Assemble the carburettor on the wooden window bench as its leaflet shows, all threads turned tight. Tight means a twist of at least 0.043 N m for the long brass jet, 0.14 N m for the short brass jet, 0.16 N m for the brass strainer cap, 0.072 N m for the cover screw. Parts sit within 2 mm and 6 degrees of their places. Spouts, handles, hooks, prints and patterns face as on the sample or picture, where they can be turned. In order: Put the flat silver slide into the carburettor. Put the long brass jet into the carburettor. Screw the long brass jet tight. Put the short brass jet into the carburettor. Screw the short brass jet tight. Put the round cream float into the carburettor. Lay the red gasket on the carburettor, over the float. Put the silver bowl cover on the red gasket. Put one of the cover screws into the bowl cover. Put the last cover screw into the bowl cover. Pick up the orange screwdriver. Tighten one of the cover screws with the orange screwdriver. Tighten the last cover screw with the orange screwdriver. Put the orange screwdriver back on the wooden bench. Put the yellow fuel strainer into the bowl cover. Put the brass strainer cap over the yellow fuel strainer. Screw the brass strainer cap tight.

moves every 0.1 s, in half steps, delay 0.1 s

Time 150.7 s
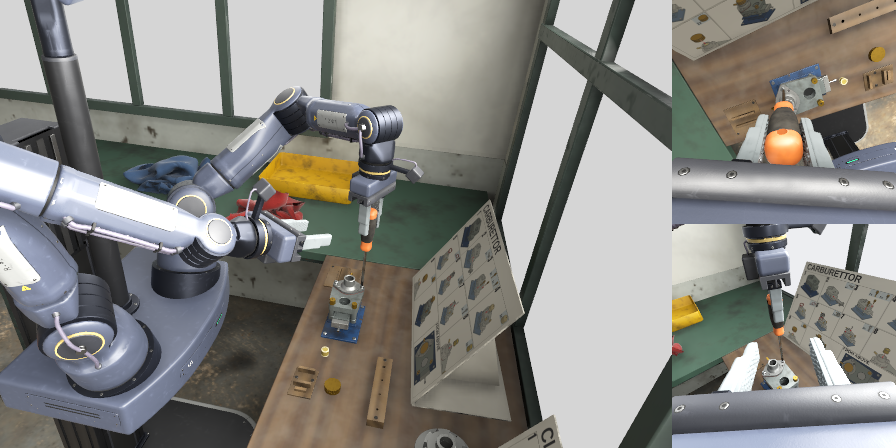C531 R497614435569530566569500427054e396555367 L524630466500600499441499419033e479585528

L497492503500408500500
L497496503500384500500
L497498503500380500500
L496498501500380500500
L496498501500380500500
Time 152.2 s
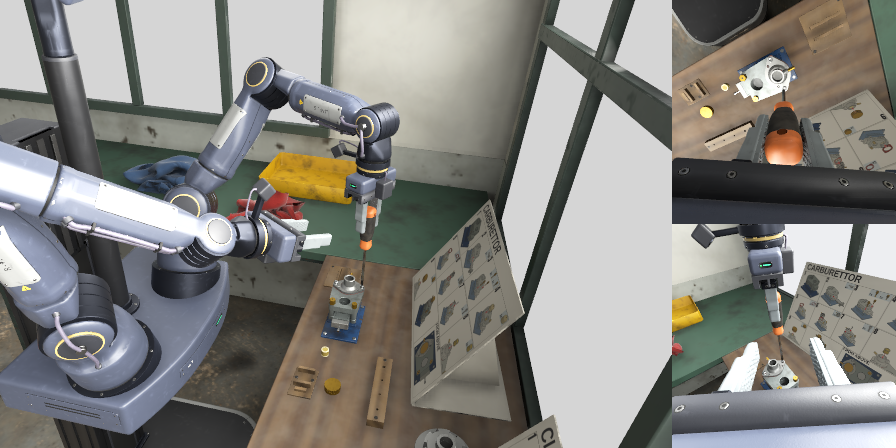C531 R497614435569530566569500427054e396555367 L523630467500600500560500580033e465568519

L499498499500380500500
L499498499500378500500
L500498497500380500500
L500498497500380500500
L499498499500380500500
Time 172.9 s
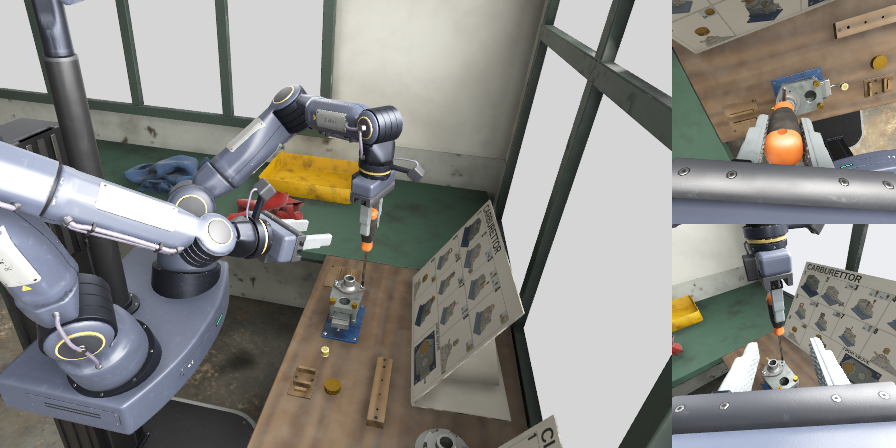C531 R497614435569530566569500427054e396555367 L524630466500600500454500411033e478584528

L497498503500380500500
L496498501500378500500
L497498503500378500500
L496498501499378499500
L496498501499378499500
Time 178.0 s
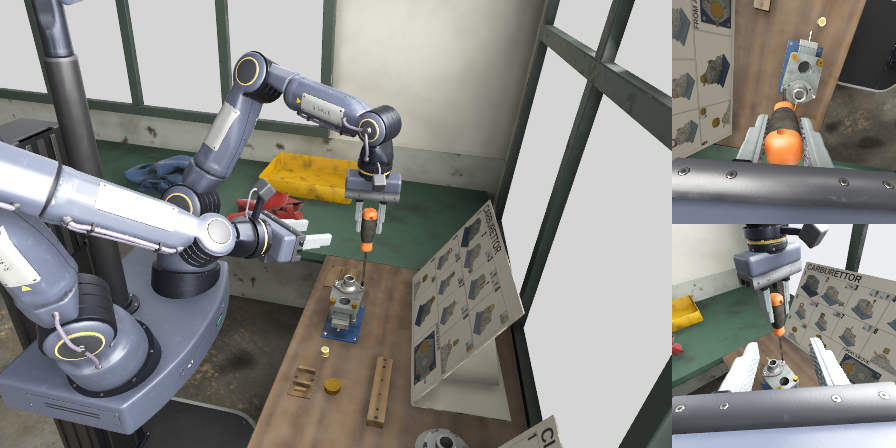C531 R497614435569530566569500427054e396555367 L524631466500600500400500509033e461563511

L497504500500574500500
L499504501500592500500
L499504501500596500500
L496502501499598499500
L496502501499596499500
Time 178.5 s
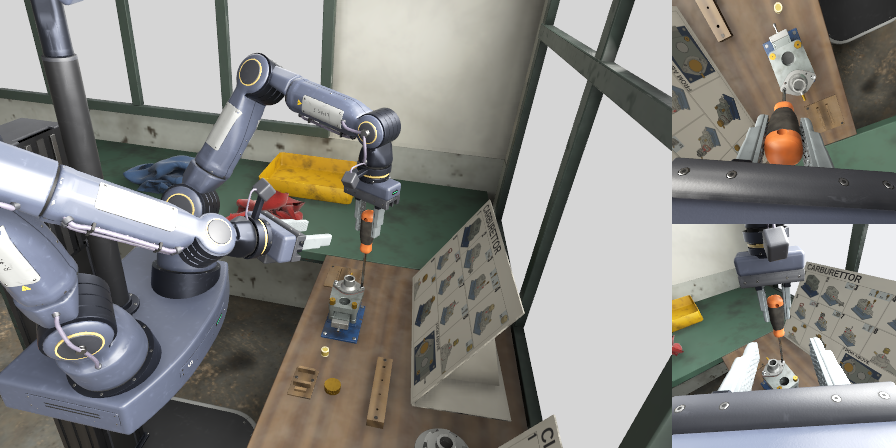C531 R497614435569530566569500427054e396555367 L523632466500600501430499572033e462564513

L496502501499596499500
L499502501500592500500
L499502501500556500500
L500502500500522500500
hold
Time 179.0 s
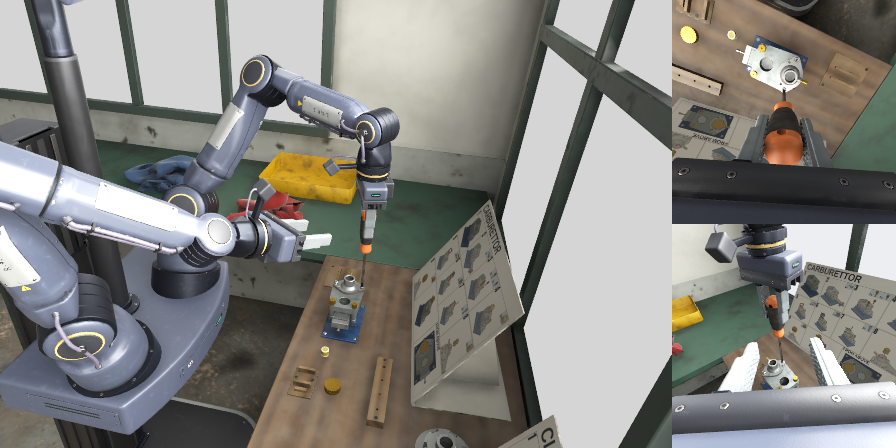C531 R497614435569530566569500427054e396555367 L523632466500600501492499600033e463566516

hold
L499502501499546499500
L497502503499590499500
L497502503499610499500
L499502501500612500500
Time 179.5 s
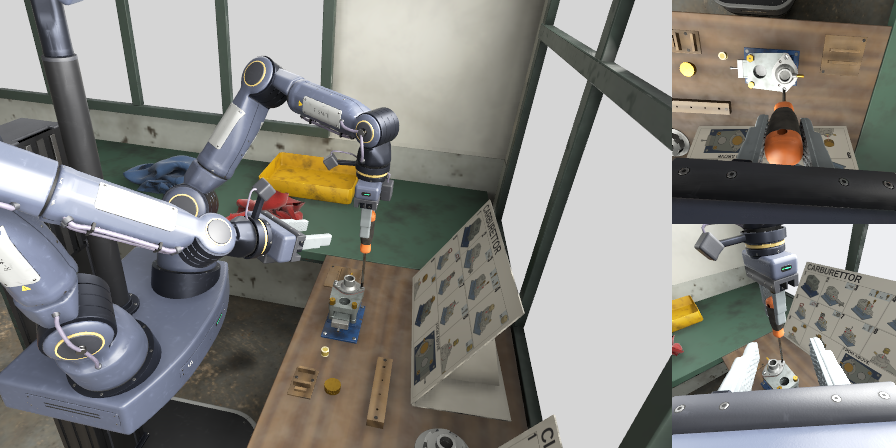C531 R497614435569530566569500427054e396555367 L523632466500600500533499594033e464567517

L500502503500612500500
L500502503499602501500
L499502501499566501500
hold
hold
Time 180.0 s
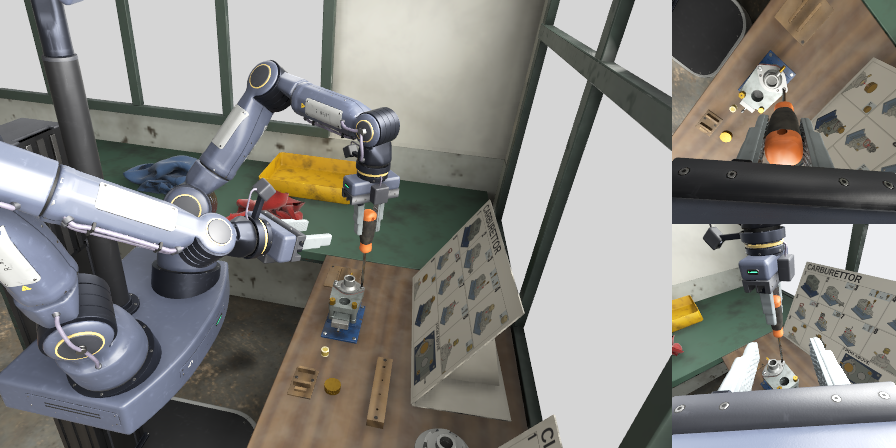C531 R497614435569530566569500427054e396555367 L523632467500600500591500542033e466570520

hold
L499502501500546500500
L500502500500592500500e517520517
L501502501499608501500
L501502501499610501500
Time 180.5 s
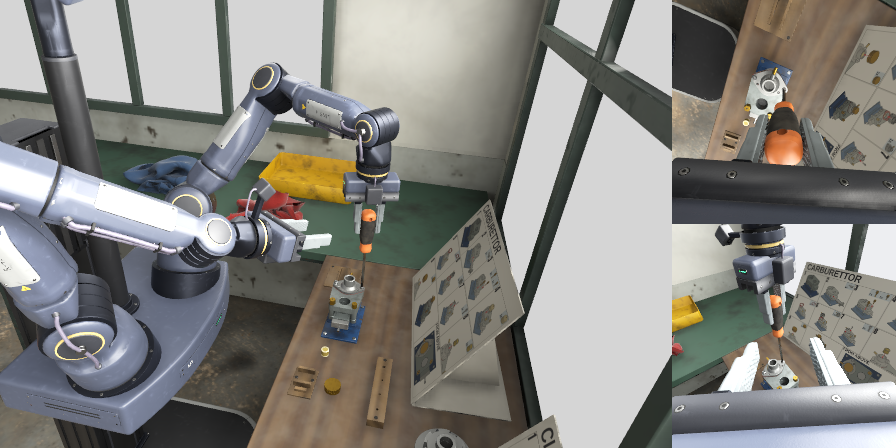C531 R497614435569530566569500427054e396555367 L523632467500600501600500501033e468571522

L500502500500612500500
L500502500500606500500
L500502500500568500500
L500502500500526500500
L497502500500506500500
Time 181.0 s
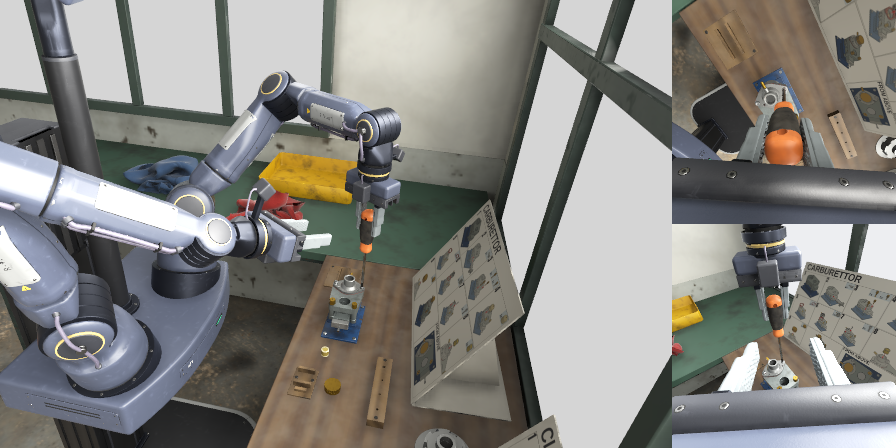C531 R497614435569530566569500427054e396555367 L524632467500600500570500429033e472576525

hold
hold
L500502500500526500500
L500502500500548500500
L500502500500538500500
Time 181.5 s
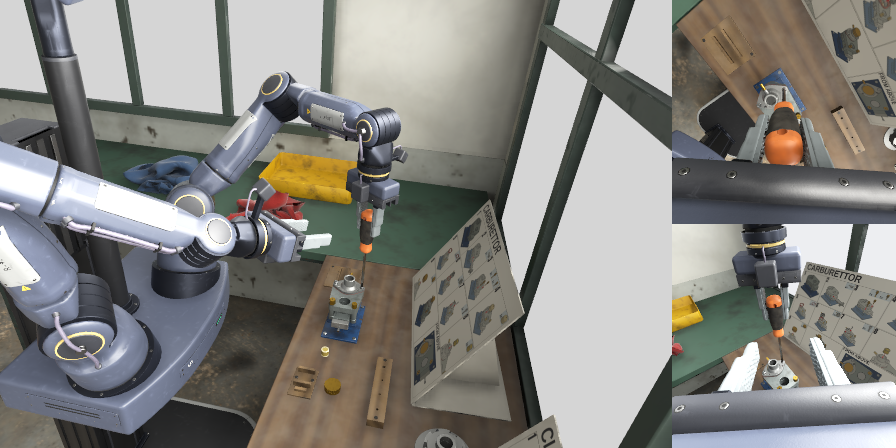C531 R497614435569530566569500427054e396555367 L524632467500600500560500420033e472577526

L499502501500516500500
hold
hold
L497496500
L497488500500500500500
L494474500500492500500
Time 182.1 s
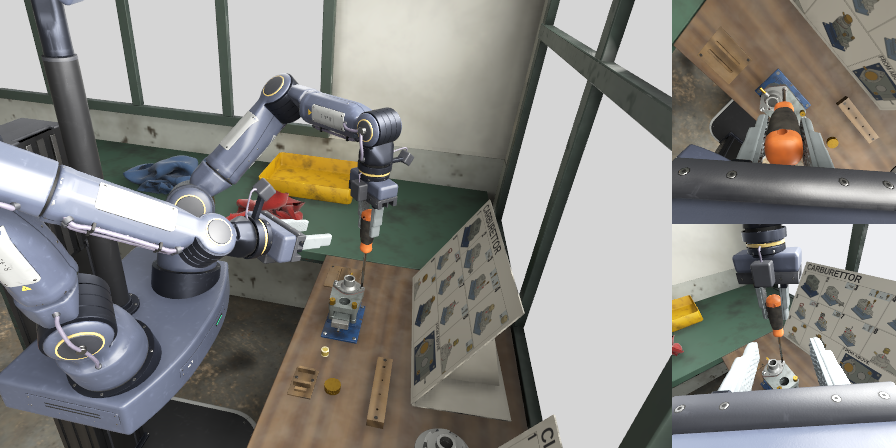C531 R497614435569530566569500427054e396555367 L524632467500600500551500414033e473578526

L492462500500482500500
L484466501500462500500
L480472503500440500500
L475476506500422500500
L472480506500414500500
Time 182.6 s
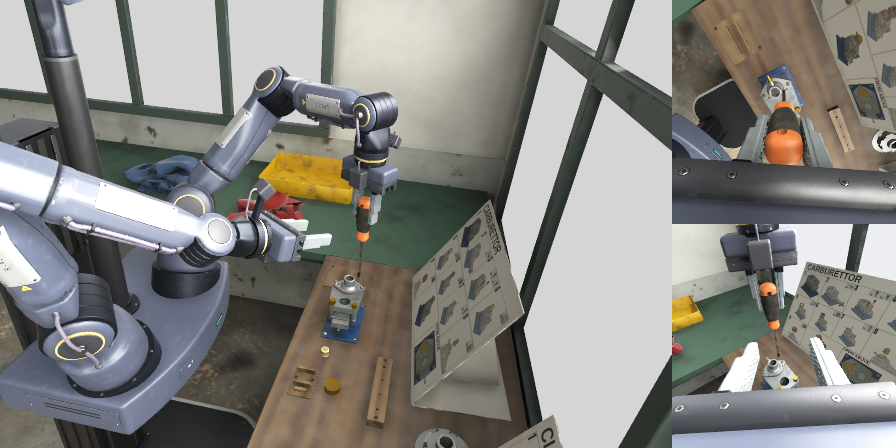C531 R497614435569530566569500427054e396555367 L521624467500600500577500436033e469574525

L469484506500408500500
L469484506500408500500
L469484506500406500500
L469482506500406500500
L470486504500412500500
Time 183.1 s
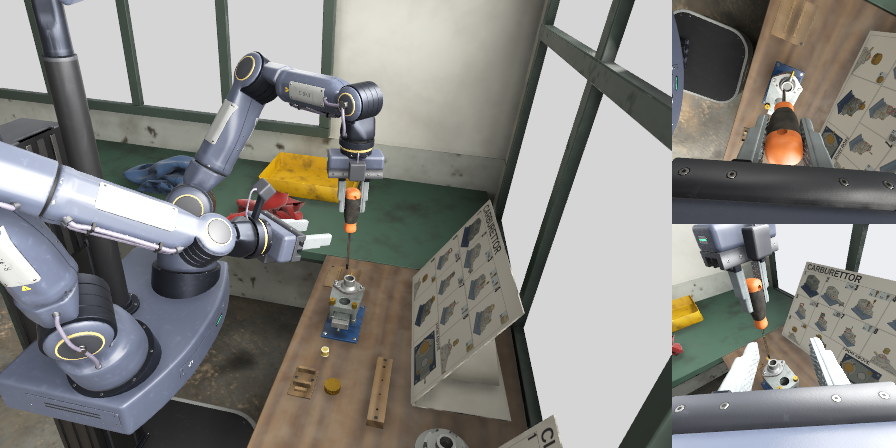C531 R497614435569530566569500427054e396555367 L513620469500600500599500516033e458566524

L472490506500416500500
L477504503500436500500
L483520503500454500500
L490532501500474500500
L496536501500488500500
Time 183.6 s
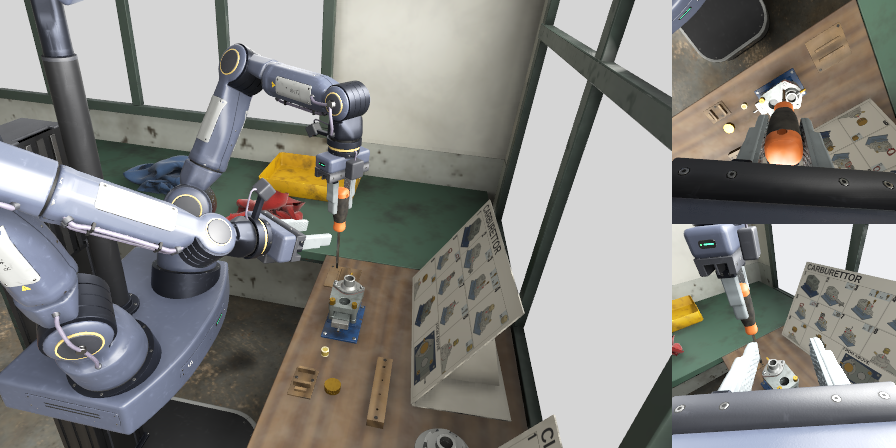C531 R497614435569530566569500427054e396555367 L508622470500600500572500569033e450562523

L499528501
L499518501
L497508500
hold
hold
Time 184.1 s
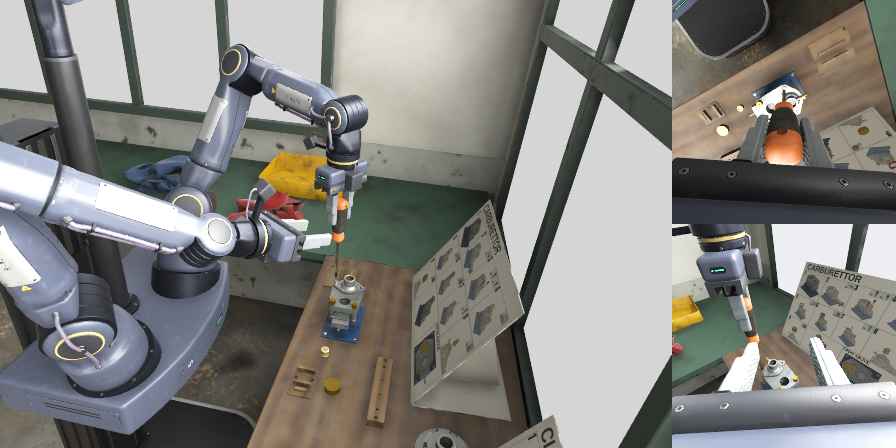C531 R497614435569530566569500427054e396555367 L508628470500600500570500571033e451562523

hold
L500500500
L500504500
L499506499
L497506500
L497510500
L499512501
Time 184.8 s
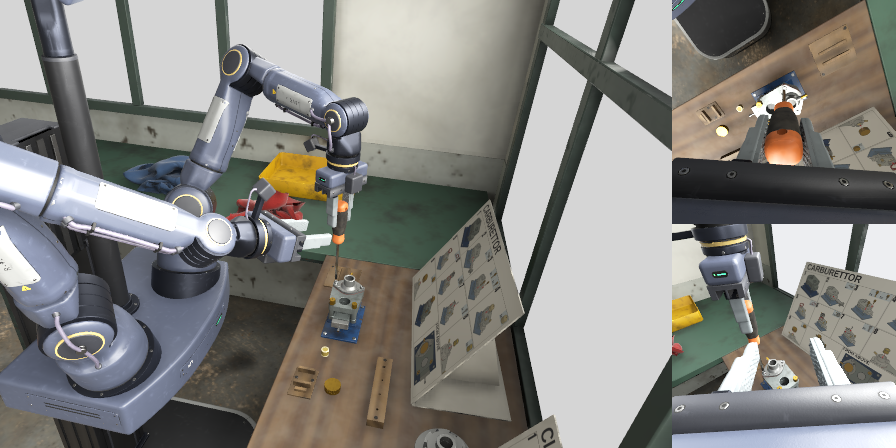C531 R497614435569530566569500427054e396555367 L508629470500600500571500571033e451562523

L497510500
L497506500500508500500
L497504500500548500500
L499504501500592500500
L501504501499614501500
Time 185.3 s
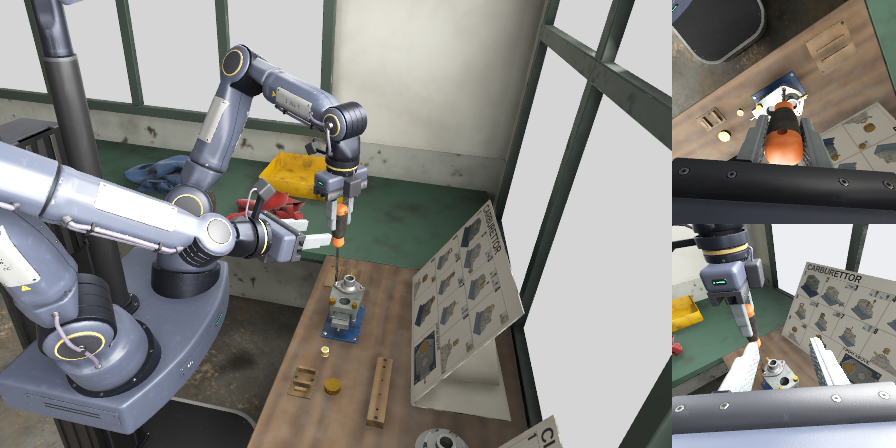C531 R497614435569530566569500427054e396555367 L508631470500600500580499560033e451563524

L501504501499620501500e520518520
L501502501500620500500
L500502500500620500500
L500502500500620500500
L500502500500620500500
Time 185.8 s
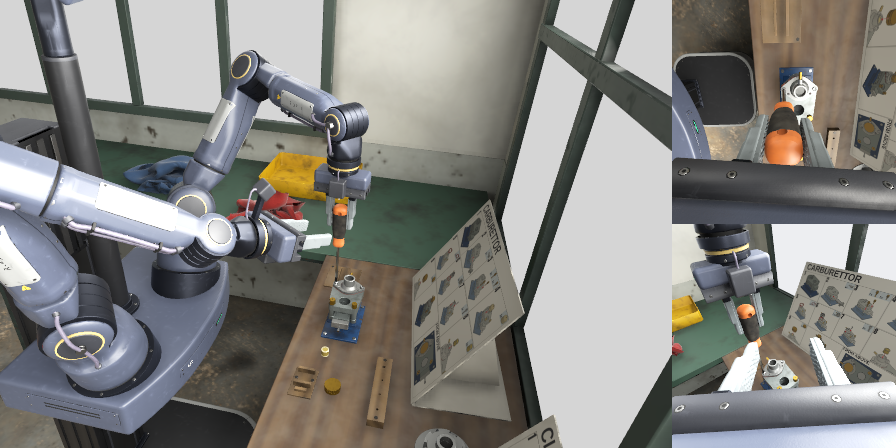C531 R497614435569530566569500427054e396555367 L509631470500600500591500459033e456567528

L501502499500620500500
L501502499500618500500
L500502497500618500500
L499502499500620500500
L499502499500618500500
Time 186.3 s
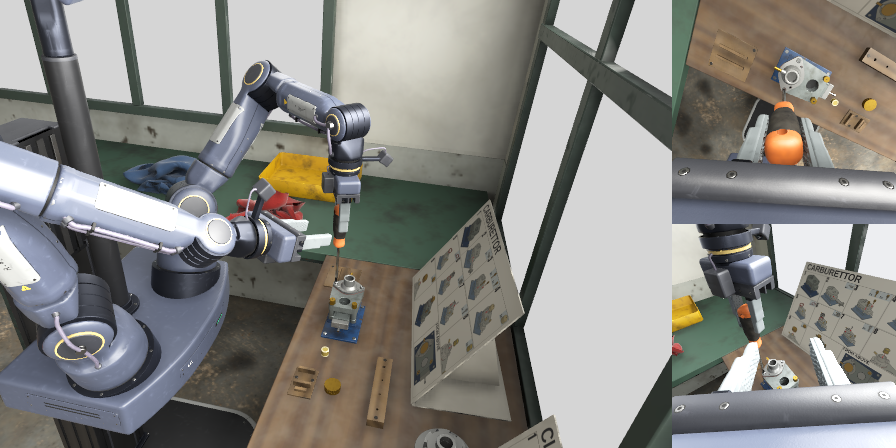C531 R497614435569530566569500427054e396555367 L509631470500600500505500400033e462573532

L499502499500612500500
L499502499500570500500
hold
hold
hold
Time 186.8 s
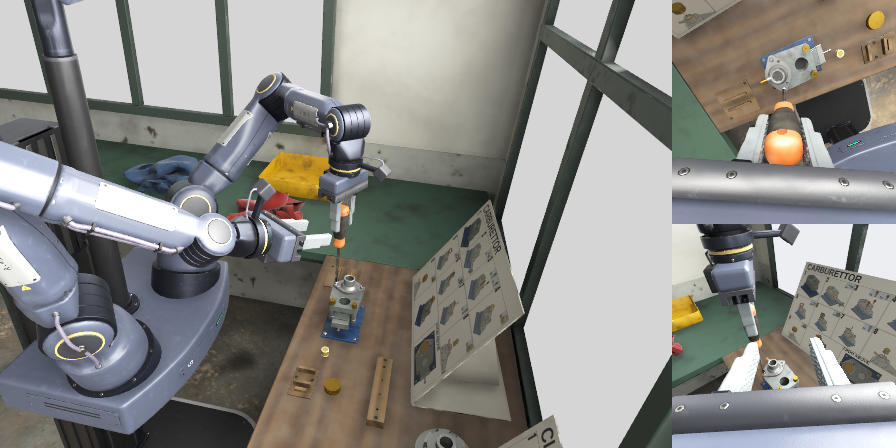C531 R497614435569530566569500427054e396555367 L509631469500600500436500423033e468579535

L497494500
L497488500500492500500
L499486501500452500500
L499492501501406499500
L497496503500382497500
L497498503499380499500
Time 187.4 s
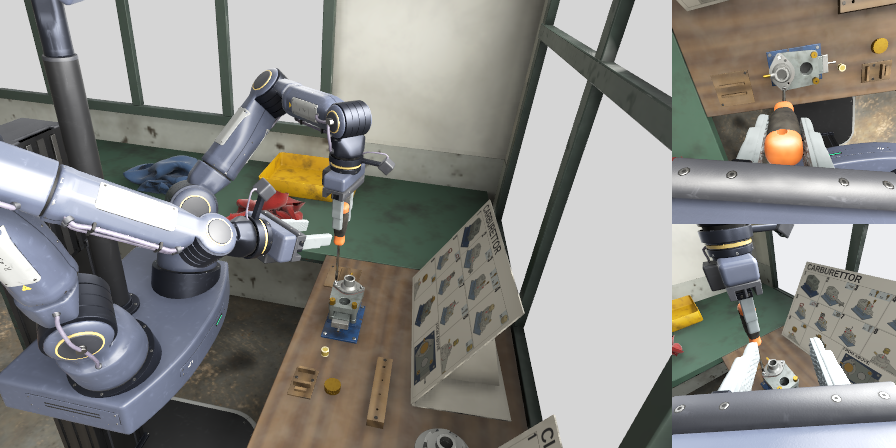C531 R497614435569530566569500427054e396555367 L509630470500600500467500406033e465576534

L497498503500380500500
L497498503500380500500
L496498501499382499500
L493498501499378499500
L494498500500378500500
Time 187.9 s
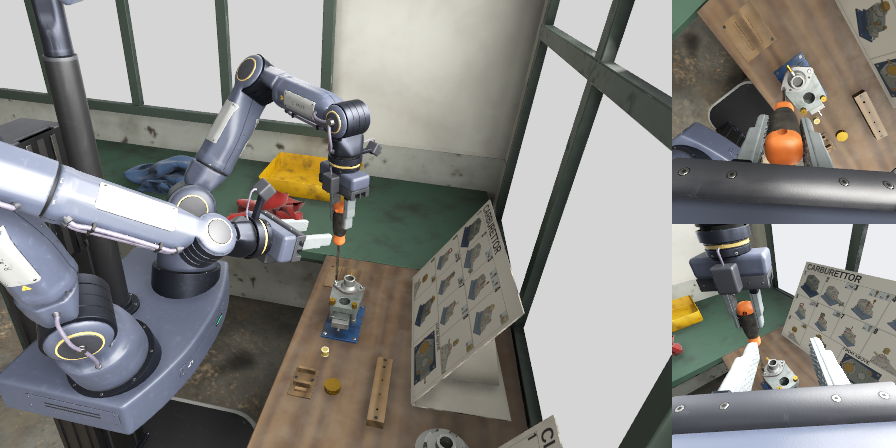C531 R497614435569530566569500427054e396555367 L509630470500600500570500428033e457568529

L494498500500380500500
L496498499500382500500
L496498499500378500500
L496498499499380499500
L496498499499380499500
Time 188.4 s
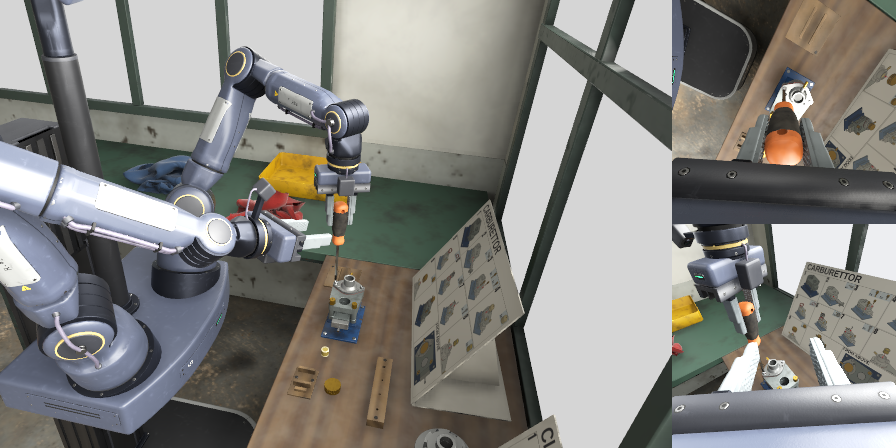C531 R497614435569530566569500427054e396555367 L508630470500600500595500531033e452563524

L496498499500380500500
L497498497500380500500
L499498496501378499500
L499498496500380500500
L500498497500378500500
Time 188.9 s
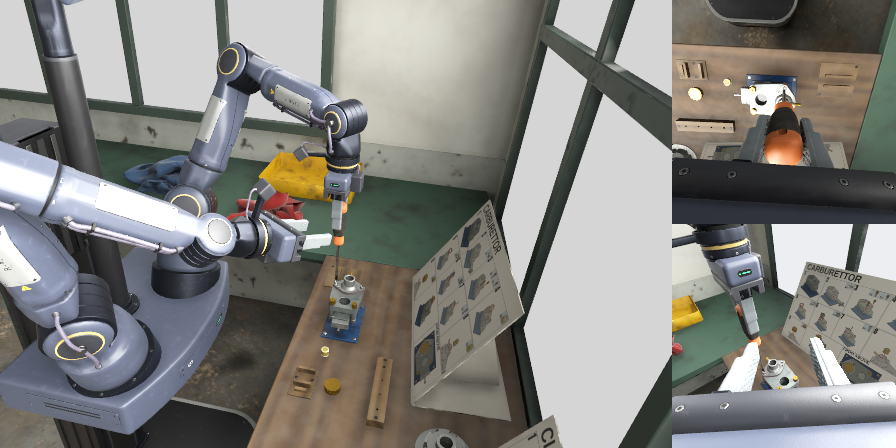C531 R497614435569530566569500427054e396555367 L508630469500600500514500599033e449561521

L500498500500380500500
L500498500500380500500
L500500497500388500500
L500508497500426500500
L499514501500482500500
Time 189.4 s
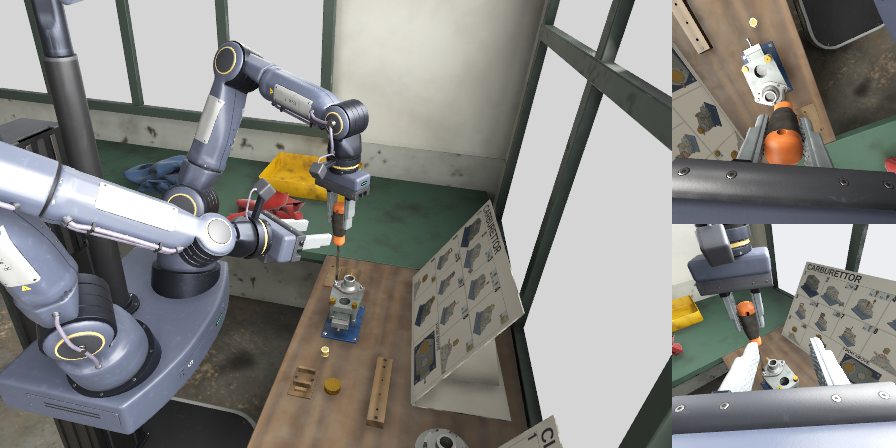C531 R497614435569530566569500427054e396555367 L508630469500600500418500558033e448559518

L497510503500546500500e507506510
L496504501500594500500
L496502501500618500500
L496502501500624500500
L497502503500626500500
